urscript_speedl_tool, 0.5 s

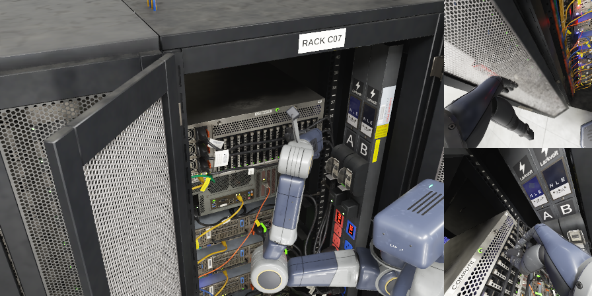R 181 556 1041, -35 33 88, 93 0 37, 7, tips 15 31 124, 16 61 125, 7 45 63, -10 42 56, -22 42 51. L 7 825 472, 0 100 0, 92 0 -39, 96, tips 15 12 123, 21 -106 124, 4 -106 125, -13 -107 122, -28 -104 102. Camera 2252, -1 50 87, 100 3 0

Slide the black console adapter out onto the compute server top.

speedl(in_tool([-0.018, 0.002, -0.050, 0.00, 0.00, 0.00]), a=5) # right
rq_move(255) # right
set_thumb([0.000, 0.000, 0.000]) # right
set_index([0.000, 0.000, 0.000]) # right
set_middle([0.000, 0.000, 0.000]) # right
set_ring([0.000, 0.000, 0.000]) # right
set_little([0.000, 0.000, 0.000]) # right
speedl(in_tool([-0.001, 0.003, -0.001, 0.00, 0.00, 0.00]), a=5) # left
rq_move(0) # left
set_thumb([0.000, 0.000, 0.000]) # left
set_index([0.000, 0.000, 0.000]) # left
set_middle([0.000, 0.000, 0.000]) # left
set_ring([0.000, 0.000, 0.000]) # left
set_little([0.000, 0.000, 0.000]) # left
